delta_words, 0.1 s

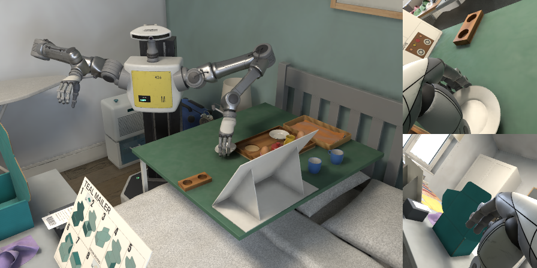R -615 716 1677, -6 81 -58, -10 -58 -81, 69, tips 12 8 134, 25 94 136, 7 93 135, -11 94 131. L 99 947 1647, 1 100 3, 20 -3 98, 98, tips 9 8 134, 25 -107 135, 6 -107 135, -11 -105 131. Base. Camera 978, -1 47 88, 100 1 0

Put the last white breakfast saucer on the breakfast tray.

R right 0 tipaway 0t500500500i500500500m500500500r500500500 L up 2 tipaway 0 close 15t500495501i499503501m500500500r500500500 B500500500
